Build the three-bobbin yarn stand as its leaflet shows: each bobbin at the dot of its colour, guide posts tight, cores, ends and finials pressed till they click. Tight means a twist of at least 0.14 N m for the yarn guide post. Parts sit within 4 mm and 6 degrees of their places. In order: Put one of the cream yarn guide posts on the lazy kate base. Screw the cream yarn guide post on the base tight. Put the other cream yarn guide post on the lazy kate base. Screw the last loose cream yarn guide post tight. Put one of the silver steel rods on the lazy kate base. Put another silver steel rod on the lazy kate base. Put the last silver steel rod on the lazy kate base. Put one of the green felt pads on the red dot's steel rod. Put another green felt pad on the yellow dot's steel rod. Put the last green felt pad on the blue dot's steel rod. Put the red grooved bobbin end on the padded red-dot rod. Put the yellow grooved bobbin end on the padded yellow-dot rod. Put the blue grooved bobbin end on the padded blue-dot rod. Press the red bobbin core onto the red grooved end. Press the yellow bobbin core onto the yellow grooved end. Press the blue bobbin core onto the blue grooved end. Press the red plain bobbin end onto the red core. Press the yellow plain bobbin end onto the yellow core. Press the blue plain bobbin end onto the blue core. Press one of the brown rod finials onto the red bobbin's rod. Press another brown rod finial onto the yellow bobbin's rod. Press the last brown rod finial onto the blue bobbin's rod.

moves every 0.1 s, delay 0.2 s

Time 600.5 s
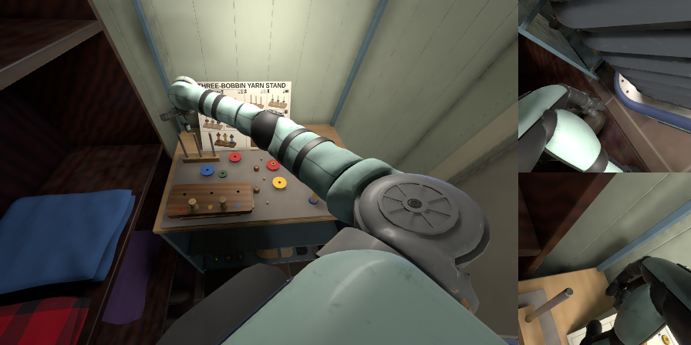C552 R429611392500600500443500582019t514517591i514561591m505537562e505566333 L443744197504596472513472405081t513510603i518411604m503410605e445624170 E464548

Rt500502500
hold
Rt500503499i501496499m500500499
Rt500501500i500499500m500499500
Rt500502499i500498499m500500499
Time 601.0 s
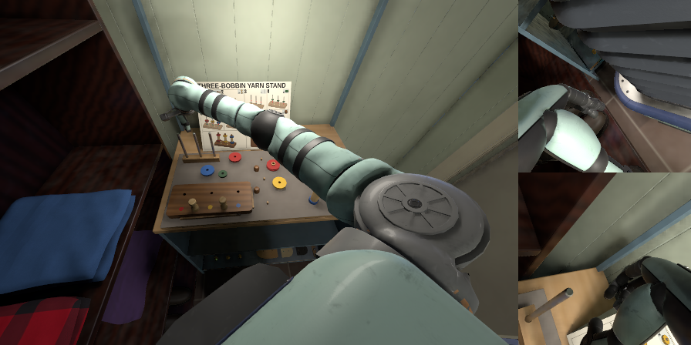C552 R429611392500600500443500582015t514520591i514557591m505537562e505566333 L443744197504596472513472405081t513510603i518411604m503410605e445624170 E464548

Rt501501500i500502500m500500501
hold
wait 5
R492501492
R484505486
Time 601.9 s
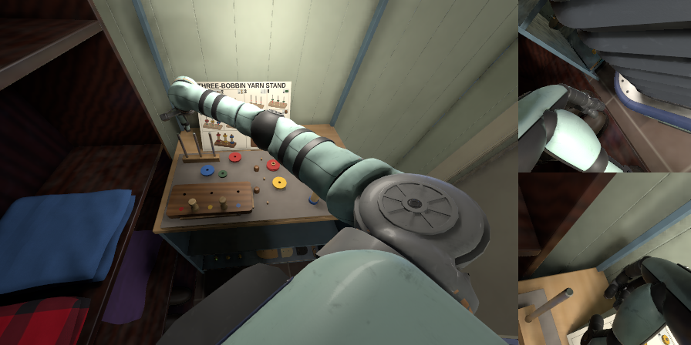C552 R429611392500600500443500582013t515521590i515558591m505536563e505566333 L443744197504596472513472405081t513510603i518411604m503410605e445624170 E464548

R486511488
R490515491
R495515495
R500511498
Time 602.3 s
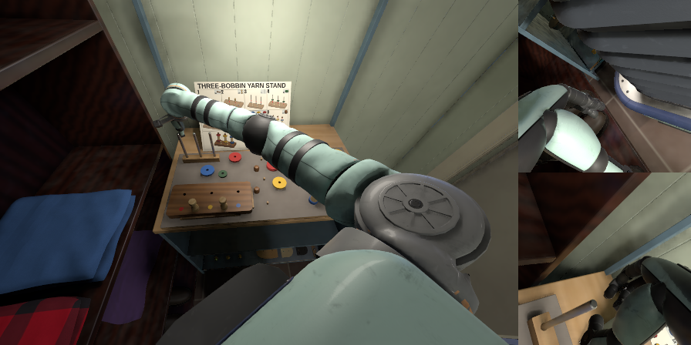C552 R422617387500600500443500582013t515521590i515558591m505536563e499567329 L443744197504596472513472405081t513510603i518411604m503410605e445624170 E464548

R502505500
hold
hold
hold
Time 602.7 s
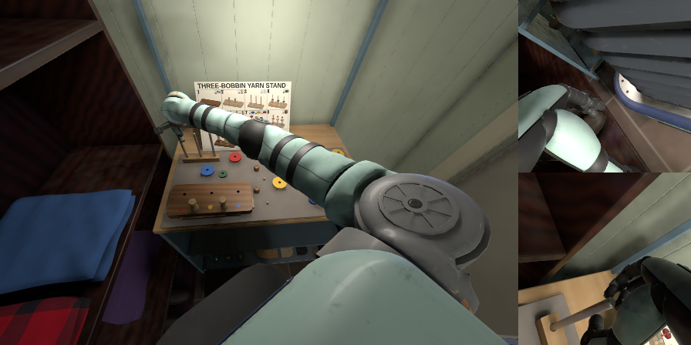C552 R422619387500600500443500582013t515521590i515558591m505536563e498569328 L443744197504596472513472405081t513510603i518411604m503410605e445624170 E464548

Rt500505500i500496500
hold
Ri500496501
Ri500496501
Ri501495500
Rt500501500i501495500
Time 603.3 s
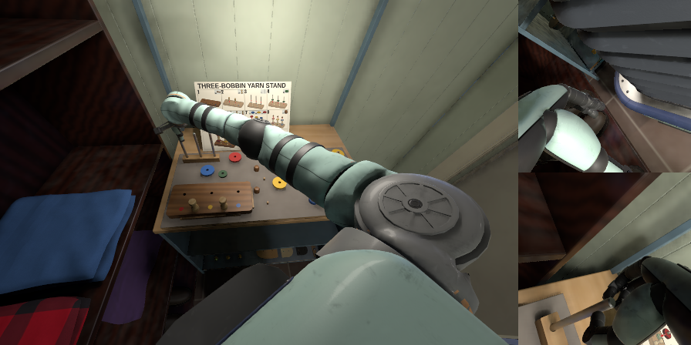C552 R422619387500600500443500582007t515526590i515554592m505536563e498569328 L443744197504596472513472405081t513510603i518411604m503410605e445624170 E464548

Rt500502500i501495500
Rt500503500i500495500
Ri500495500
Rt500499499i500499499
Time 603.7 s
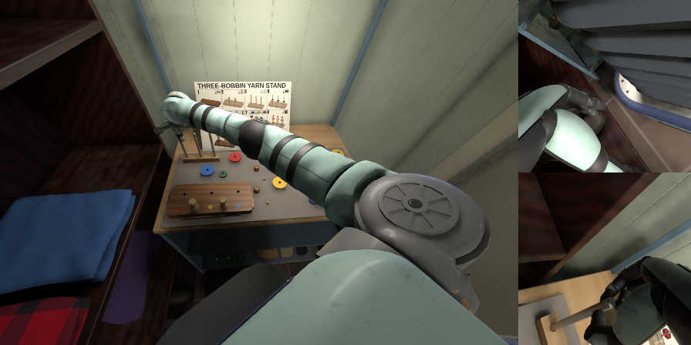C552 R422619387500600500443500582003t515527590i516549592m505536563e498569328 L443744197504596472513472405081t513510603i518411604m503410605e445624170 E464548

Rt501502498i501497497m500500498
R501499499t501505497i501495496m500500497
hold
Rt500506498i501495498m500500497
Rm500500497
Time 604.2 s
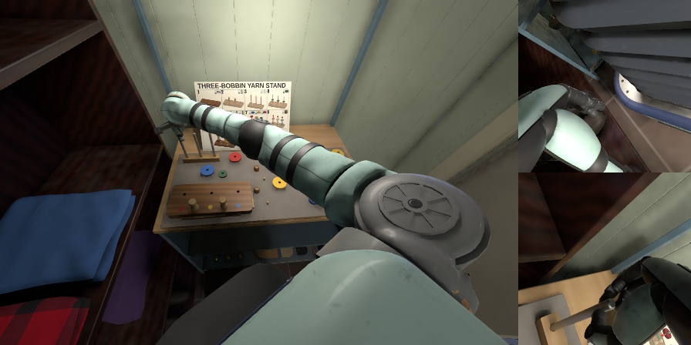C552 R422620387500600500443500582001t515528590i516546591m505537561e498569328 L443744197504596472513472405081t513510603i518411604m503410605e445624170 E464548

hold
Ri501494498m500500497
R501497499
R501493499
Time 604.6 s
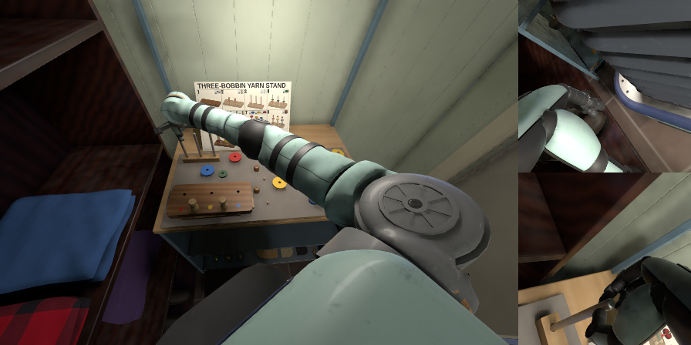C552 R422620387500600500443500582001t515528590i516547591m505537557e498569328 L443744197504596472513472405081t513510603i518411604m503410605e445624170 E464548

R502485499i501494496m500500498
R502475497
R504472486e517495512
R508478469m500501498e529503516
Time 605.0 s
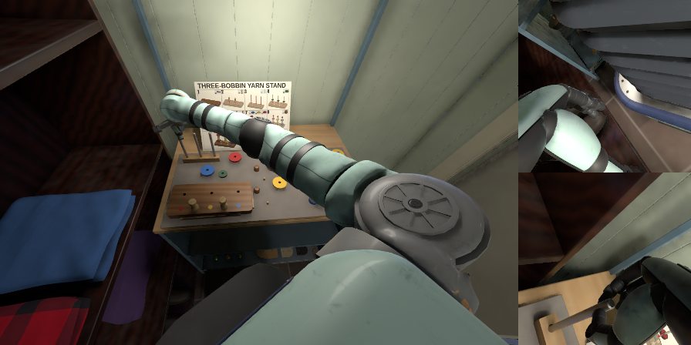C552 R422615387500600500443500582001t515528590i516546592m505537555e500567330 L443744197504596472513472405081t513510603i518411604m503410605e445624170 E464548

R513487456
R514493450
R514496449
R513498449
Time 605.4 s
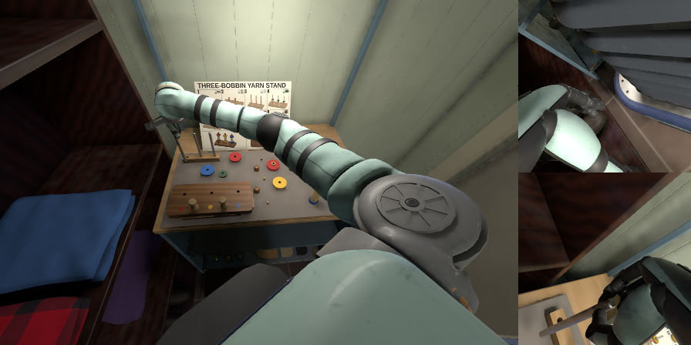C552 R426608372500600501443499582001t514528590i516546592m505538553e513571335 L443743197504596472513472405081t513510603i518411604m503410605e445624170 E464548

R512499452
R511499457
R509499463
R507499470
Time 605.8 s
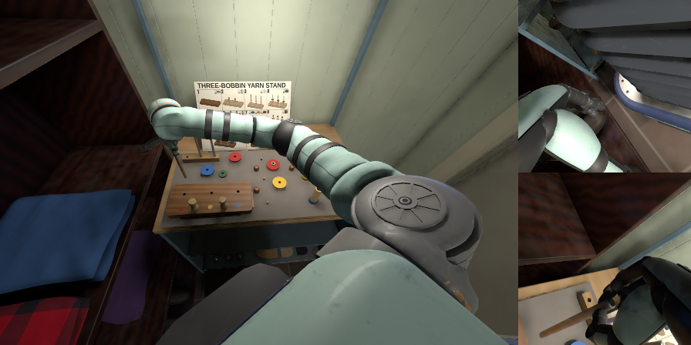C552 R431607351499600501443499582001t514528590i516546591m505538553e519575336 L443743197504596472513472405081t513510603i518411604m503410605e445624170 E464548

R505499480
R503499491
hold
hold
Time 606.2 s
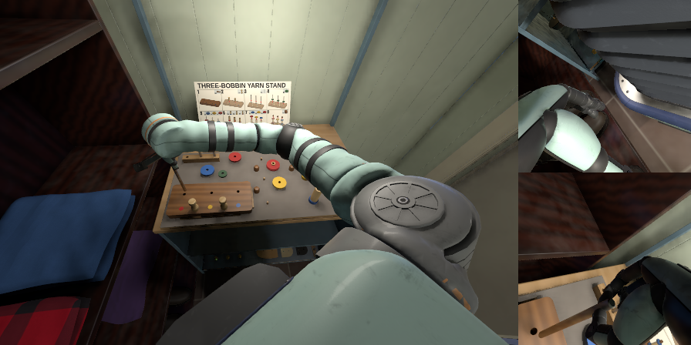C552 R433607340500600500443499582001t514528590i516546591m505538553e519577336 L442744197504596472513472405081t513510603i518411604m503410605e445624170 E464548

hold
R500500499
R499502498501500501500t501506497i500495497
R499503498502500501500
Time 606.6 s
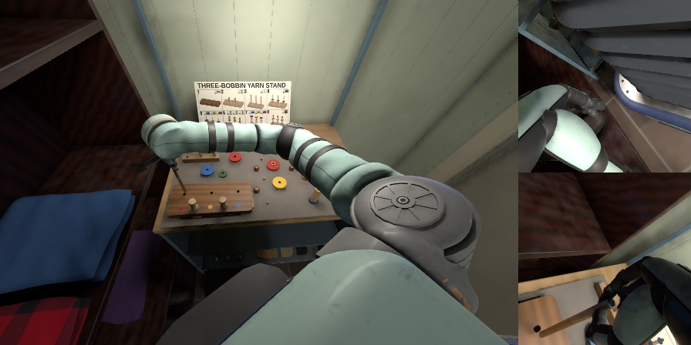C552 R433608340500600500443500582001t514528590i516546591m505538553e519577336 L442743197504596472513472405081t513510603i518411604m503410605e445624170 E464548

R498504498502500501500
R498504498
R498503498501500502500
R499502498
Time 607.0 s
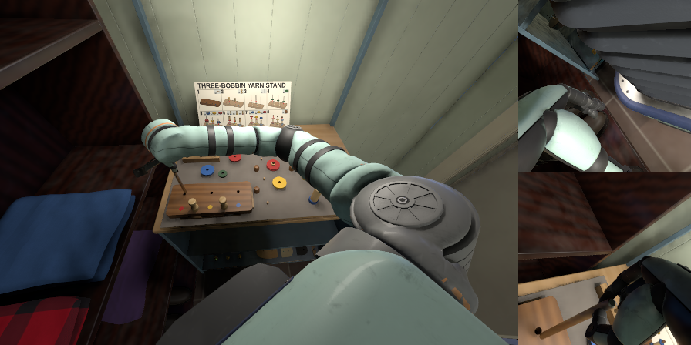C552 R432610339499600502443498582001t515528590i516546591m505538553e519578335 L443743197504596472513472405081t513510603i518411604m503410605e445624170 E464548

R500501499501500501500
hold
hold
hold
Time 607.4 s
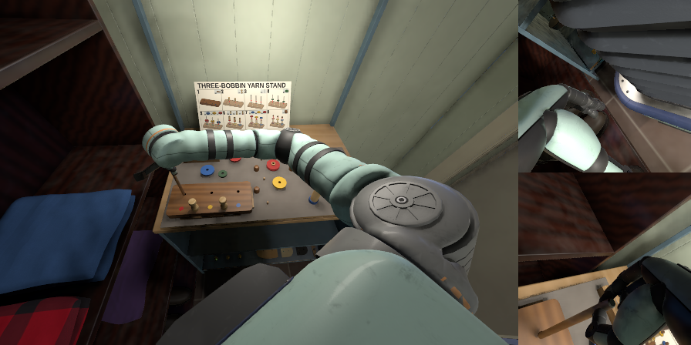C552 R431611339497600503443496582001t515528590i516546591m505538553e519579334 L443743197504596472513472405081t513510603i518411604m503410605e445624170 E464548

R500499500
R499500500
R499500500
R500501500
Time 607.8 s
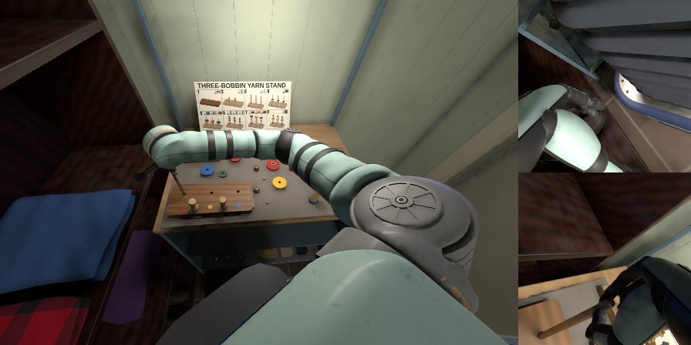C552 R431612339497600503443496582001t515528590i516546591m505538553e518579334 L442743197504596472513472405081t513510603i518411604m503410605e445624170 E464548

R501502499
R502502499
R501501499
R501501499
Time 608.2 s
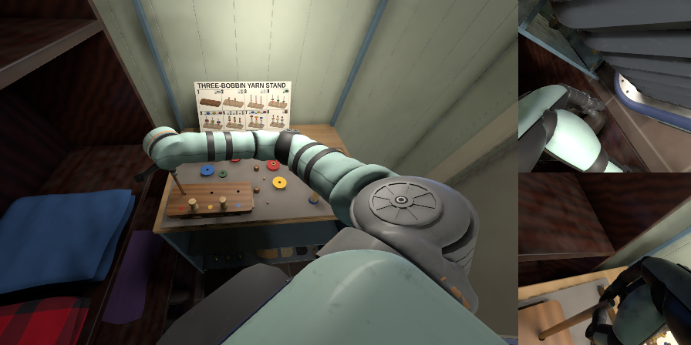C552 R431613339497600503443496582001t515528590i516546591m505538553e519580334 L443744197504596472513472405081t513510603i518411604m503410605e445624170 E464548

R501501500
R501500500
hold
hold
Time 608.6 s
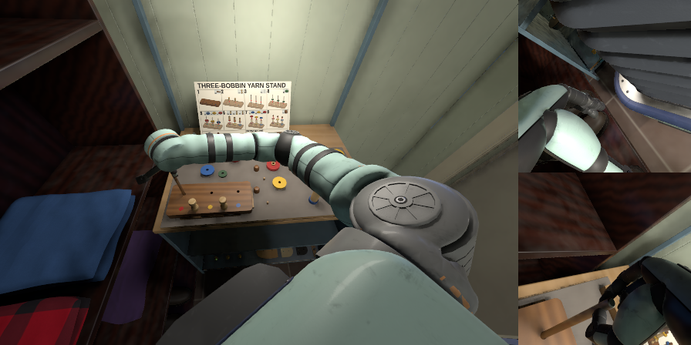C552 R431614339497600503443496582001t515528590i516546591m505538553e519581334 L443744197504596472513472405081t513510603i518411604m503410605e445624170 E464548

R501502499
R501505499
R501505498
R502503498
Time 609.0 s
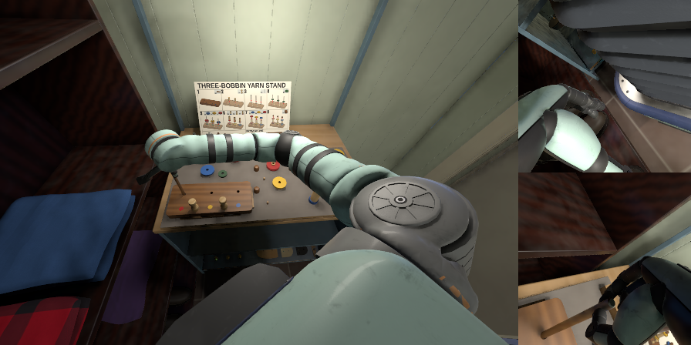C552 R431616339497600503443496582001t515528590i516546591m505538553e519581334 L443744197504596472513472405081t513510603i518411604m503410605e445624170 E464548

R502501498
R501500499
hold
R501499499
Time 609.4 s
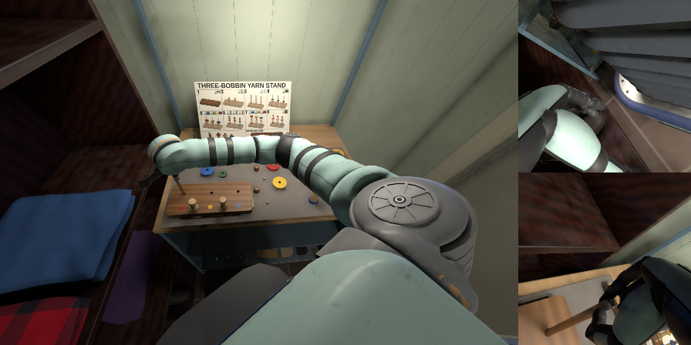C552 R431617339497600503443495582001t515528590i516546591m505538553e519582333 L442743197504596472513472405081t513510603i518411604m503410605e445624170 E464548

hold
hold
R501498500500499499500t501505498i501496498
R501498500499498499500t500502499i500499499
R501498499498498499500t500499500i500501500
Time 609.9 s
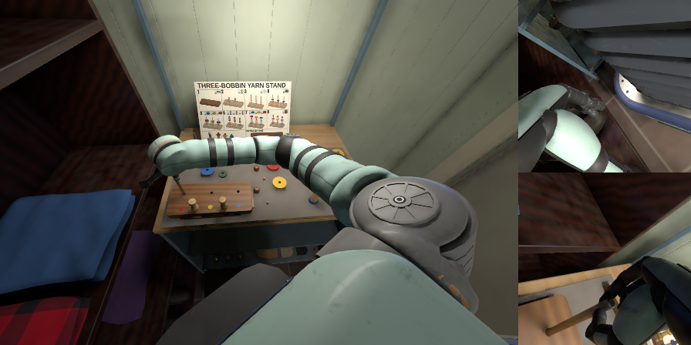C552 R431618339498600503442496582001t515528590i516546591m505538553e519582333 L443743197504596472513472405081t513510603i518411604m503410605e445624170 E464548

R501498499498498499500t500498500i500501500
R500498500499499499500t500498500i500502500
R500497500499499499500t500497500i500502500
R501495499t500494501i499507500m500500501
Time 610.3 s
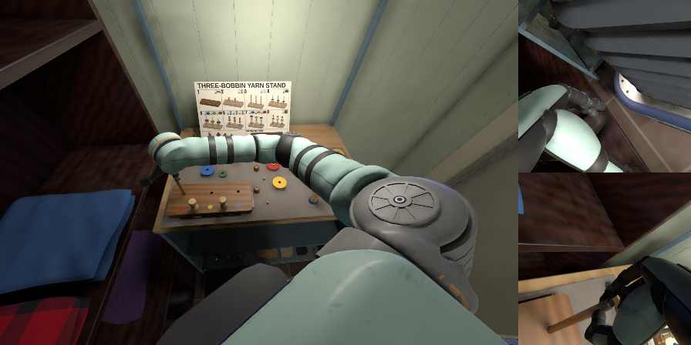C552 R431618339499600501440499580004t515526590i515548592m505538553e519582333 L442743197504596472513472405081t513510603i518411604m503410605e445624170 E464548

R501492500t500494501i499509500m500499505
R501482500500502500500t500497500m500498506e497489504
R502475503500503500500m500499506
R504481520500497500500m500500505
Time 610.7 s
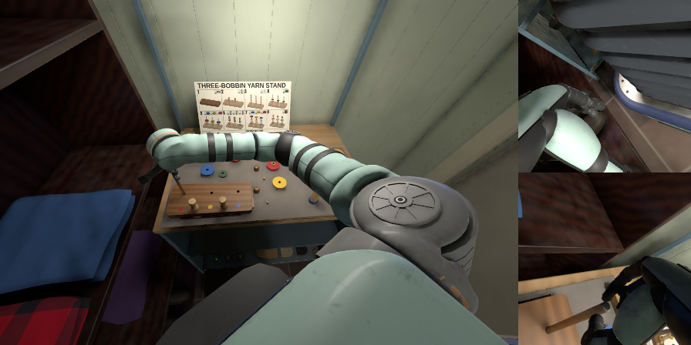C552 R431612339500600500441500581013t515521591i514557592m505536558e518579334 L442743197504596472513472405081t513510603i518411604m503410605e445624170 E464548

R506491537500491500500
R508497546500488500500
R509500549500487500500m500500501
R509501550500486501500
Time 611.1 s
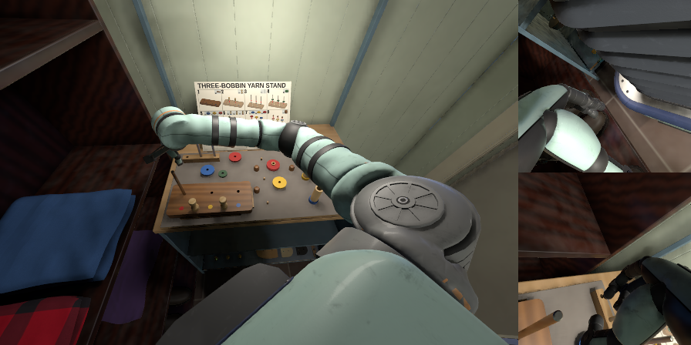C552 R434609356501600500431501572013t515521590i514558592m505536562e523575337 L442744197504596472513472405081t513510603i518411604m503410605e445624170 E464548

R509500550501487501500
R509500549501487501500
R508500548501487501500
R507500543501489500500
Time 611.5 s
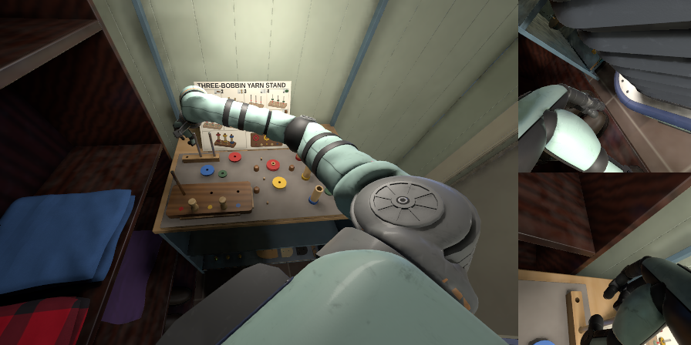C552 R437610375500600500419500558013t515521590i514558592m505536562e526572339 L442743197504596472513472405081t513510603i518411604m503410605e445624170 E464548

R506500537501490500500
R505500529501492500500
R504499521501494500500
R502499511
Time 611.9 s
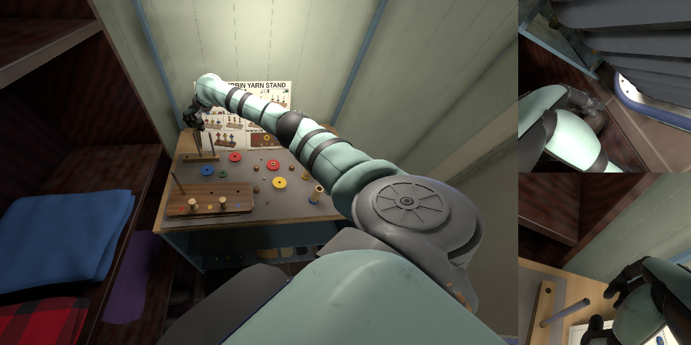C552 R440610392500600500411500545013t515521590i514558592m505536562e518569338 L442743197504596472513472405081t513510603i518411604m503410605e445624170 E464548

hold
R501498499500500500500
R501498499
hold
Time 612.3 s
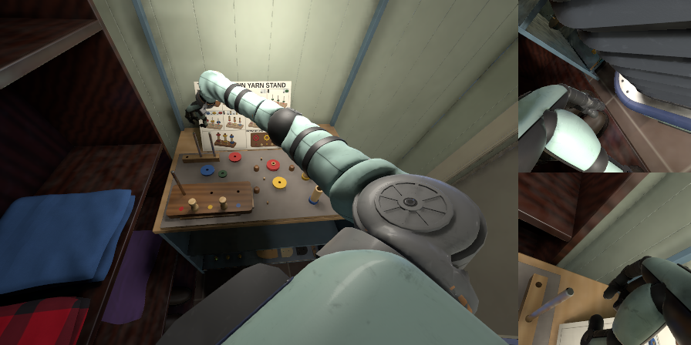C552 R440610395500600500409500542013t515521590i514558592m505536562e515567337 L443743197504596472513472405081t513510603i518411604m503410605e445624170 E464548

R499499497
R496502489
R492506481
R493511482
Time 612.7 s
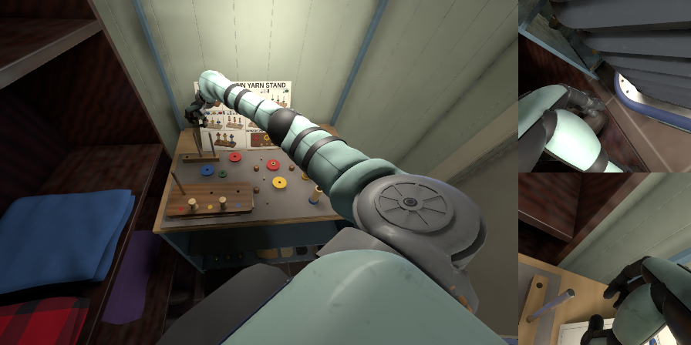C552 R439611394500600500409500542013t515521590i514558592m505536562e516568337 L443743197504596472513472405081t513510603i518411604m503410605e445624170 E464548

R496516487
R498515493
R500512498
R500506499
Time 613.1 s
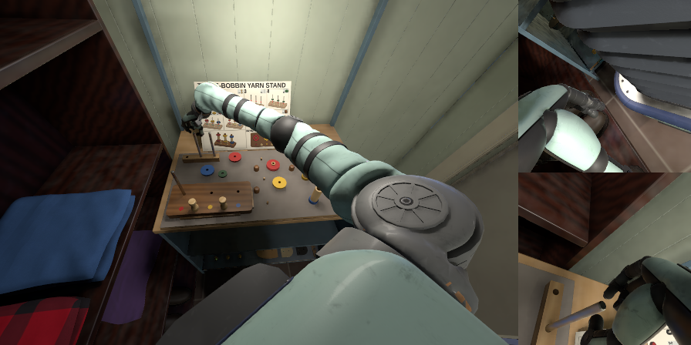C552 R437618388500600500409500542013t515521590i514558592m505536562e517573336 L443743197504596472513472405081t513510603i518411604m503410605e445624170 E464548

hold
R501498499
hold
Rt500503500i500497500
Rt500505500i500495500
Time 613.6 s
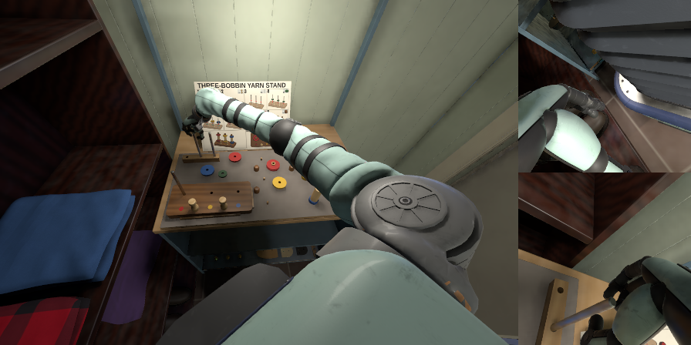C552 R437620388500600500409500542013t515521590i514558592m505536562e516573336 L442743197504596472513472405081t513510603i518411604m503410605e445624170 E464548

Ri500495500
Ri501495500
Ri501495500
Rt500501500i501495500
Rt500502500i500495500
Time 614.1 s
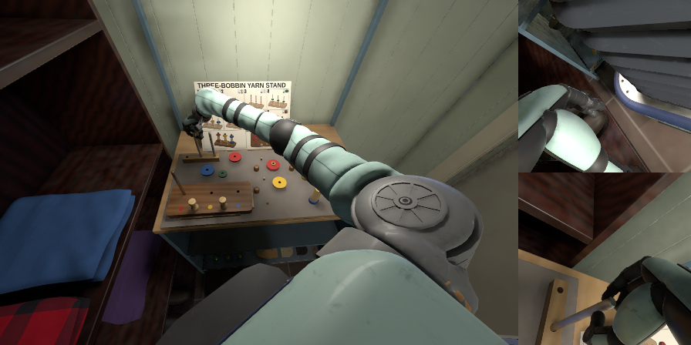C552 R437620388500600500409500542006t515526590i515552592m505536562e516573336 L443743197504596472513472405081t513510603i518411604m503410605e445624170 E464548

Rt500503500i500495500
Rt500501500
Rt500501499i500498498
Rt501503498i501496497m500500498
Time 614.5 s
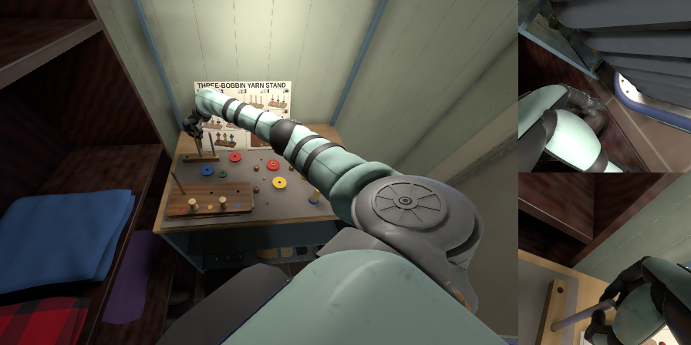C552 R437619388500600500409500542002t515527591i515547593m505536562e516573336 L442743197504596472513472405081t513510603i518411604m503410605e445624170 E464548

Rt501506497i501495496m500500497
Rt501505497
Rt500506497i501494497m500500497
hold
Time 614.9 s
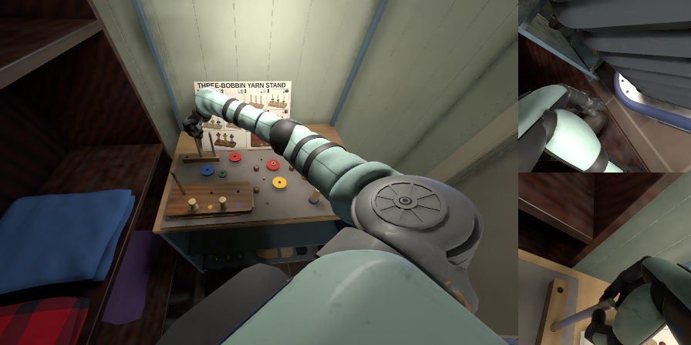C552 R437620388500600500409500542001t515528590i516546591m505536559e516573336 L443743197504596472513472405081t513510603i518411604m503410605e445624170 E464548

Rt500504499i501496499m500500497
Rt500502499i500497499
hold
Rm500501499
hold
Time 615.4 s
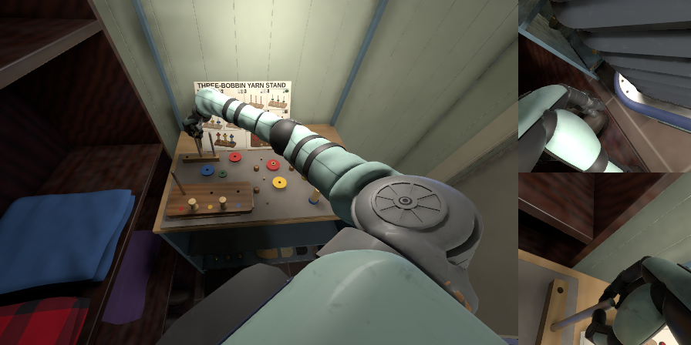C552 R437620388500600500409500542002t514527590i516546592m505537555e516573336 L443743197504596472513472405081t513510603i518411604m503410605e445624170 E464548

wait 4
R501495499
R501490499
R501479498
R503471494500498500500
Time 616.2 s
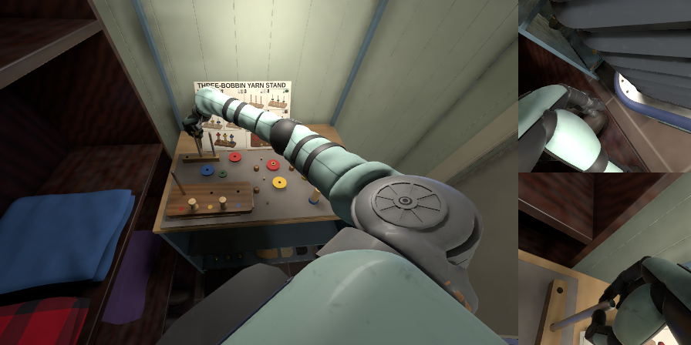C552 R437618388500600500409500542002t514527590i516546592m505537555e517573336 L443743197504596472513472405081t513510603i518411604m503410605e445624170 E464548

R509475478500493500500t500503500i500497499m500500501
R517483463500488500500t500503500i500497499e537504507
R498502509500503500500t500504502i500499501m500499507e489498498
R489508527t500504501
